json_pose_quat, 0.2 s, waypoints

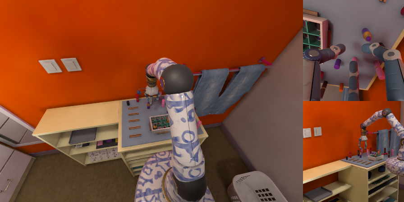R 562 38 962, -1 -1 -100, 96 -29 -1, 37, tips 0 -26 146, 23 13 147, -23 13 146. Base. Camera 19 137 1551, 67 -12 -73, -18 -98 0
{"arm": {"position": [0.562, 0.038, 0.962], "rotation": [0.000, -0.805, -0.594, 0.006], "gripper": 0.037, "thumb": [0.000, -0.026, 0.146], "index": [0.023, 0.013, 0.147], "middle": [-0.023, 0.013, 0.146]}, "base": [0.000, 0.000, 0.000]}

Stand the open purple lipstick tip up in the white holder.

{"arm": {"position": [0.589, 0.054, 0.953], "rotation": [0.000, -0.827, -0.562, -0.001], "middle": [-0.022, 0.014, 0.146]}}
